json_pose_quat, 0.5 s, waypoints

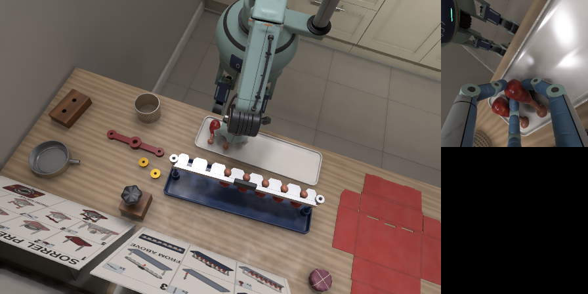R 388 13 28, -39 -11 -91, 92 -3 -39, 29, tips 0 -22 145, 20 11 146, -19 11 145. Base. Camera 908 41 910, -46 -5 -89, -27 96 9
{"arm": {"position": [0.388, 0.013, 0.028], "rotation": [0.100, -0.694, -0.689, 0.182], "gripper": 0.029, "thumb": [0.000, -0.022, 0.145], "index": [0.020, 0.011, 0.146], "middle": [-0.019, 0.011, 0.145]}, "base": [0.000, 0.000, 0.000]}

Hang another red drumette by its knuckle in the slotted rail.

{"arm": {"position": [0.398, 0.012, 0.063], "rotation": [0.036, -0.697, -0.709, 0.105], "gripper": 0.014, "thumb": [0.000, -0.002, 0.134], "index": [-0.008, -0.004, 0.127], "middle": [0.008, -0.005, 0.128]}}
